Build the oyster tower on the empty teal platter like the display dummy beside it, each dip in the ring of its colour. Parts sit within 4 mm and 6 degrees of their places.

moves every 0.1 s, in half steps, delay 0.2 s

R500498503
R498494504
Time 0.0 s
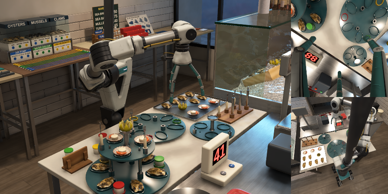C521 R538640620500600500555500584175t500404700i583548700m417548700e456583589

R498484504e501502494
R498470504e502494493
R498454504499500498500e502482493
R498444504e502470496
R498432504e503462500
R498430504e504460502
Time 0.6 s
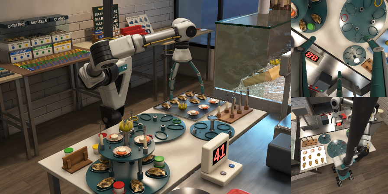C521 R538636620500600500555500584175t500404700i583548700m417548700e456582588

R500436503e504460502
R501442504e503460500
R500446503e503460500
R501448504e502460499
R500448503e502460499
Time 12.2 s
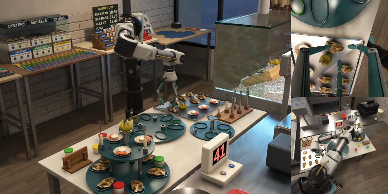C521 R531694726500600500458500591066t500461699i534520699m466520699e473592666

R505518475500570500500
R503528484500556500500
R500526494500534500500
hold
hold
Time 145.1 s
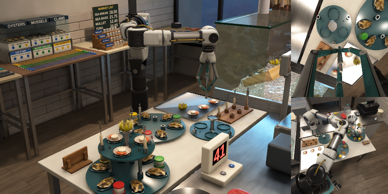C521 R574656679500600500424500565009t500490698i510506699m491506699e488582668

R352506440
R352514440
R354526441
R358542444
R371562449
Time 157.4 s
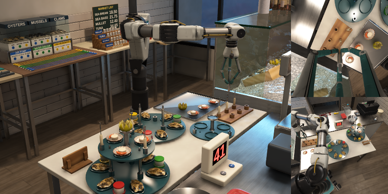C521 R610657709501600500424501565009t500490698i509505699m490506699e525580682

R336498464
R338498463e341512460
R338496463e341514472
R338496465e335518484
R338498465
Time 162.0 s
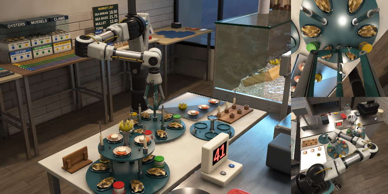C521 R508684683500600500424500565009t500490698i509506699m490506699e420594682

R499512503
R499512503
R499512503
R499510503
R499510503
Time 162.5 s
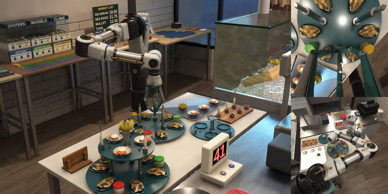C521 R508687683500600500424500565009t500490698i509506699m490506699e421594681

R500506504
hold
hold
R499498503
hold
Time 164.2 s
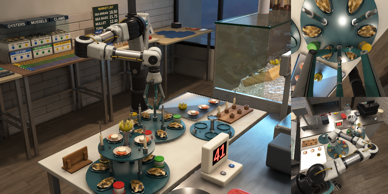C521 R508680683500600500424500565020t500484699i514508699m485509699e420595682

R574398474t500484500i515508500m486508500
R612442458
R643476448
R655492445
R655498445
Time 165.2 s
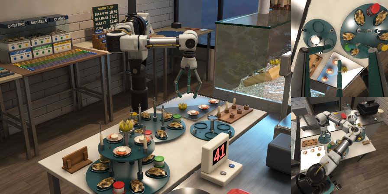C521 R554659665499600501424498565068t500460700i535520699m465520699e462587667

R612576458e618514512
R584594467
R550592479
R522574491
R506544498
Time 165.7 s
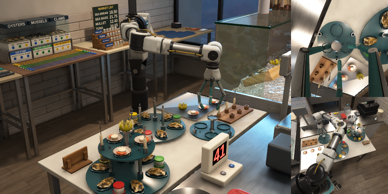C521 R580673656498600501424498565068t500460700i535520699m465520699e491587668

hold
hold
hold
hold
hold
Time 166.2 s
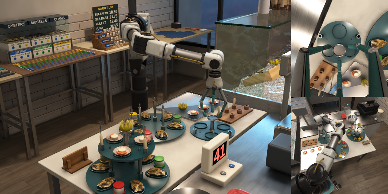C521 R582681654500600500424500565068t500460700i535520699m465520699e495591669

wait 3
R497496503
hold
hold
R498512505
R499532507
R499556507
R500570504
R499570503
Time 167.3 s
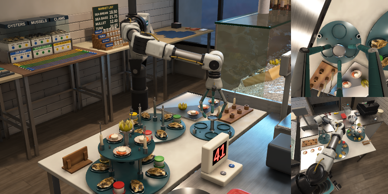C521 R581683655500600500424500565068t500460700i535520699m465520699e495591669

R499556503
R499534503
R497514503
hold
hold
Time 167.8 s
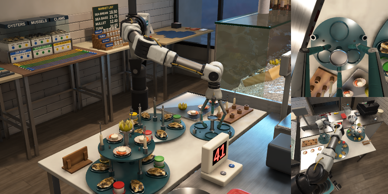C521 R581697655499600500424499565068t500460700i535520699m465520699e497596670

hold
R499496503t500506500i495498501m504497501
R501496502t500512500i491495501m509495501
Rt500506500i495497500m505497500
Rt500506498i493496498m507496498
Rt500503500i497499500m503499500
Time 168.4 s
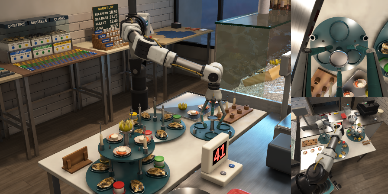C521 R582697655500600500424500565052t500469700i529516700m471516700e497597670

Rt500503500i496498500m504498500
Rt500508499i490494498m510494498
Rt500500501i500499500m500499500
Rt500503501i499499501m501499501
Rt500503500i498499501m502499501
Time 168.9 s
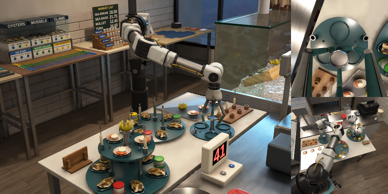C521 R582697655500600500424500565032t500477699i519511698m481511698e498597670

Rt500506499i496498500m504498500
Rt500505500i496498500m504498500
Rt500504500i496498500m504498500
Rt500504500i496498500m504498500
Rt500505500i496498500m504498500
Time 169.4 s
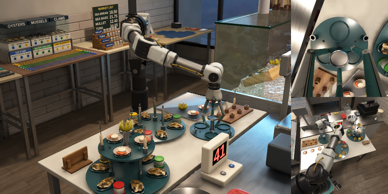C521 R582697655500600500424500565026t500482699i517510699m483510699e498597670

Ri496498500m504498500
Rt500504500i496498500m504498500
Rt500499500i496498500m499500500
Rt500504498i495497498m506497498
Rt500514495i484491493m518490493
Rt500519493i480488490m523487490
Rt500517494
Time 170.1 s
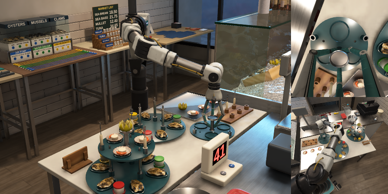C521 R582697655500600500424500565013t500487699i510506699m488507699e498597670

Rm522487490
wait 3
R500486504
R498468505
R498438505t500517493i479488490m523486489
R495404504t500520492i476486488m526484487
R487378505t500522491i473485486m529483485
R479370507t500523491i471484485m530481484e470456491
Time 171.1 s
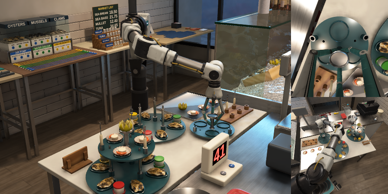C521 R582693655499600500424500565012t500488698i510506699m488507699e497595670

R469372509e463458494
R456378509e456462492
R441386514
R426396515
R412410517
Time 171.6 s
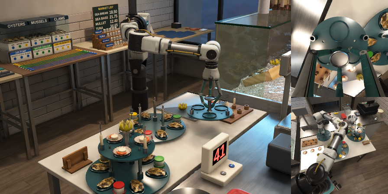C521 R576668655500600500424500565012t500488698i510506699m488507699e489587668

R401426517
R393442518
R385456521
R383470520
R379480522
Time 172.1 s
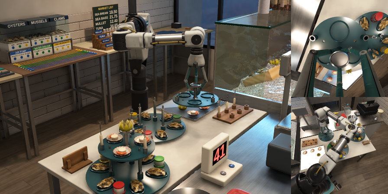C521 R557653658500600500424500565012t500488698i510506699m488507699e470584666

R379488522
R379490522
R379492522e390528537
R379492522e392534542
R379496522e392534549
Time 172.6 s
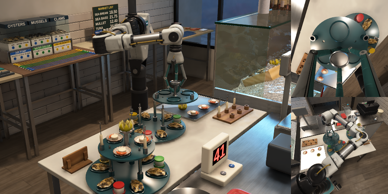C521 R531650662500600500424500565012t500488698i510506699m488507699e446589670

R384500522e395534554
R402510519e413530551
R430520514
R461520510
R483514507
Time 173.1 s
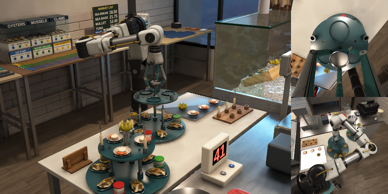C521 R507652665500600500424500565012t500488698i510506699m488507699e423596680

hold
hold
hold
hold
Rt500522492m531481484
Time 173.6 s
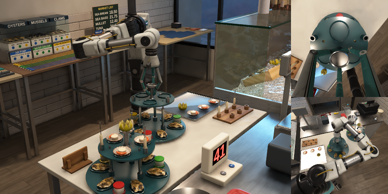C521 R504655666500600500424500565012t500488698i510506699m488507699e418597684

hold
hold
hold
hold
hold
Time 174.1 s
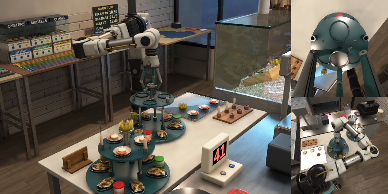C521 R504655666500600500424500565012t500488699i510506699m488507699e418597683

R502492504
hold
hold
hold
hold
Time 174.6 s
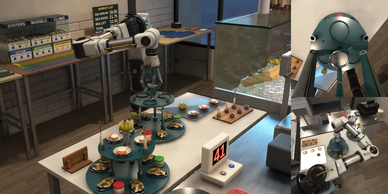C521 R504655666500600500424500565012t500488699i510506699m488507699e418597683

R500494504
R500498504500502500500
R499504503500504500500
R499506503
R499508503
R500506504
R500506504
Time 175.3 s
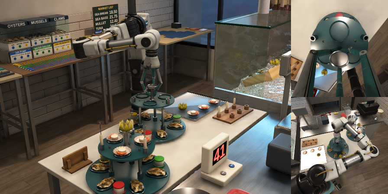C521 R504657666499600500425499566012t500488699i510506699m488507699e418597683

R500506504
R499506503
R499508503
R500506504
R500506504
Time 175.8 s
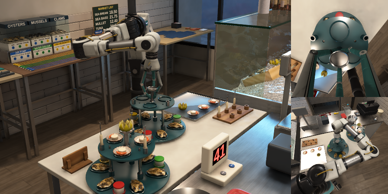C521 R504660666500600500425499566012t500488699i510506699m488507699e418597684

R500506504
R500506504
R500506504
R498502505
hold
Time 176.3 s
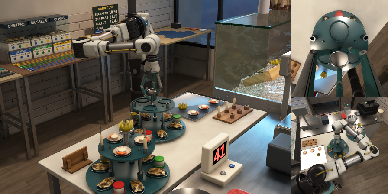C521 R504663666500600500425499566012t500488699i510506699m488507699e418597684

R497496503t499521492i471485485m531481483
R499496503
hold
R499492503
hold
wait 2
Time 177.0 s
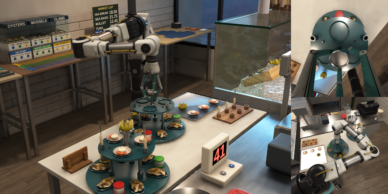C521 R504664666500600500425500566012t500488699i510506699m488507699e417597684

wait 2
R500498504t499516494i478489490m524485488
Rt500505498i492496497m508495497
Rt500499500i501500500m499500500
Rt500499500i501501500m499501500
Rt500499500i501501500m499501500
Rt500498500i501501500m499501500
Rt500494500i505503500m496502500
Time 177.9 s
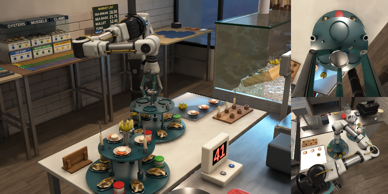C521 R504664666500600500425500566017t500486699i512507699m486508699e417597684

Rt500489500i510506500m491505500
Rt500485500i514508500m487507500
Rt500483500i516509500m485508500
Rt500483501i516509501m485509500
Rt500486501i513507501m488507500
Ri507504500
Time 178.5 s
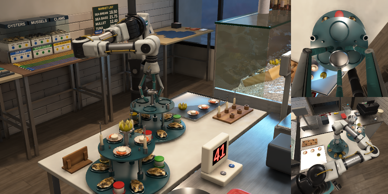C521 R504664666500600500425500566052t500467699i527516699m472516700e417597684

hold
R501494502
R501482502
R500466504
R500452504
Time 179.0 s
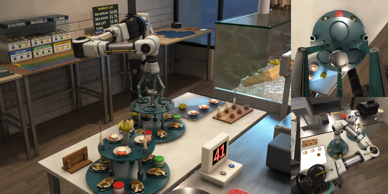C521 R504664666500600500425500566079t500454700i540523699m460523700e417597684

R502440504
R502422506498502501500
R513410510498506501500
R546420533500514500500
R583444559500524500500
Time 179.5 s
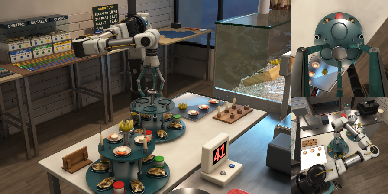C521 R504654666500600500425500566079t500453700i540523699m460523700e418596683

R615470578500532500500
R626486586500536500500
R630496589500538500500
R628500590500540500500
R625512589499542498500
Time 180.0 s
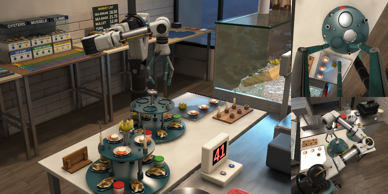C521 R521643677500600499437500578080t500453700i540523699m460523700e435590674

R622528586501544497500
R613554581501544497500
R601578573501544497500
R584602563499544498500
R568620550499542498500e577518498
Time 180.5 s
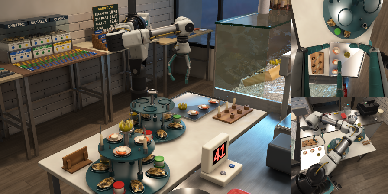C521 R548647695499600499464500593080t500453700i540523699m460523700e465586667

R548634538501542497500
R535640527501540497500
R520638518501536497500
R512628512499530498500
R506602508499522498500
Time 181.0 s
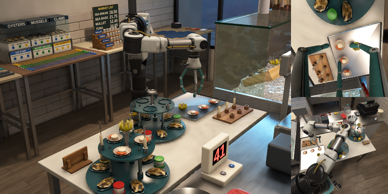C521 R562673705499600500494500600080t500453700i540523699m460523700e483590667

R502574506499516498500
R499540503
hold
hold
hold
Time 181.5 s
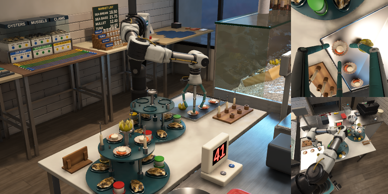C521 R564694706500600500511500599080t500453700i540523699m460523700e488597668

hold
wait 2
R496510506
R494522507
R494534507
R497532503e503506501
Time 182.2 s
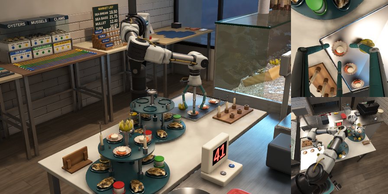C521 R564696706500600500511500599080t500453700i540523699m460523700e488597668

R499524503
hold
hold
R497498503
hold
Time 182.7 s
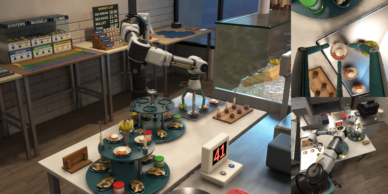C521 R564701706500600500511500599080t500453700i540523699m460523700e489598668

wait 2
Rt500503500i498499500m502499500
Rt500509500i493496500m507496500
Rt500502500i498499500m502499500
Rt500503499i495497499m505497499
Rt500505500i497498500m503498500
Rt500505500i496498500m504498500
Rt500501500i498499500m502499500
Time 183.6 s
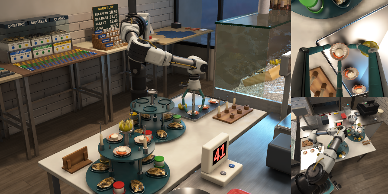C521 R563701706500600500511500599069t500459700i535521699m465520699e489598668

Rt500501499i496498499m504498499
hold
Ri497498500m503498500
R499494503t500502500
R499478503m502498500
R499456503
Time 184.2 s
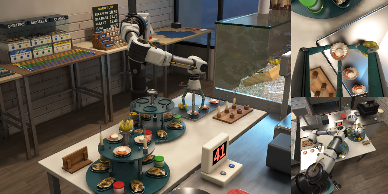C521 R563701706500600500511500599064t500461699i533519699m467519699e489598668

R499424503500498500500
R496394502500496500500
R493370499500494500500
R489356494500494500500
R481350491500492500500e460456493
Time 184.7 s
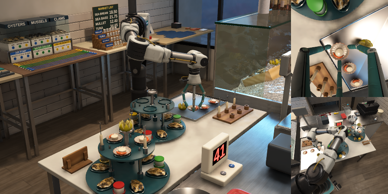C521 R563691706500600500510500599064t500461699i533519699m467519700e487595668

R473350483501492502500
R461354475501492502500
R449364465501492502500
R432380450498492501500
R416402437498492501500
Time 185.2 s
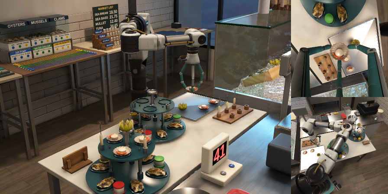C521 R559660703500600500505500600064t500461699i533519699m467519700e478587667

R399434423498492501500
R389462414501492502500
R383484410501492502500
R383498410
R396526422498494501500
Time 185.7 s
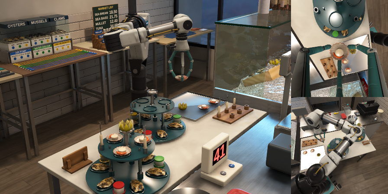C521 R542642688501600500499500600064t500461699i533519699m467519700e457586668

R415556436498494501500
R447588461
R473602483
R492592497
R499568503i499498499
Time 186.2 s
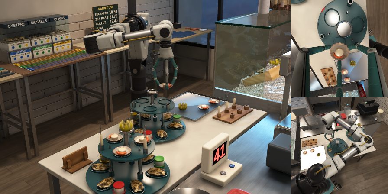C521 R522649672500600500494500600064t500461699i533519699m467519700e434589674

R499538503
hold
hold
hold
hold
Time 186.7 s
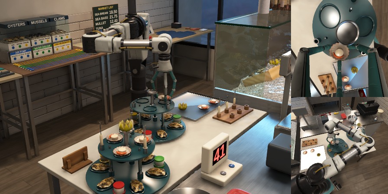C521 R520663671500600500494500600064t500461699i533519699m467519700e432589675

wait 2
R500504506500502500500
R501510508
R499516509
R500518504
hold
R497506503
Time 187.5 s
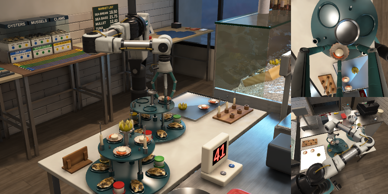C521 R521665672500600500495500600064t500461699i533519699m467519699e432589675

hold
hold
Re499516503
Re497516503
hold
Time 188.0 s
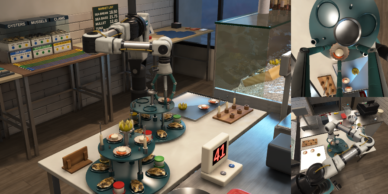C521 R521667672500600500495500600064t500461699i533519699m467519699e432589675

hold
hold
Ri498499500
Rt500501500i499500500m501499500
Rt500501500i500499500m500500501
Rt500499500i501500500m499501500
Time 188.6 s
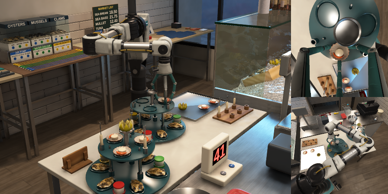C521 R521667672500600500495500600064t500461699i533519699m467519699e432591675

Rt500498500i502501500m499501500
Rt500497500i502501500m498501500
Rt500497500i503502500m497501500
Rt500495500i505503500m494503500
hold
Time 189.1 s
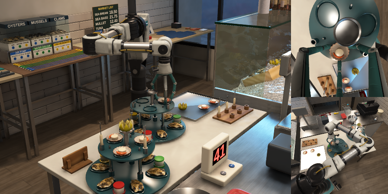C521 R521667672500600500495500600069t500458699i535520699m465520700e432591675

hold
hold
R500486504
R500468504
R500436504
R499404503
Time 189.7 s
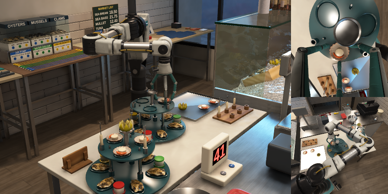C521 R521667672500600500495500600079t500454699i540523699m460523700e432591675

R512388514
R534390536500498500500
R565416562500496500500
R591448584501492502500
R606478599501492502500
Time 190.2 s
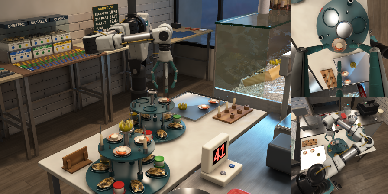C521 R523649674501600500495500600079t500454699i540523699m460523700e435590674

R613494607500490500500e634478473
R617498610500490500500e639476480
R615500610500490500500e640472488
R614508609500490500500e644482497
R611520606499490498500e639488507
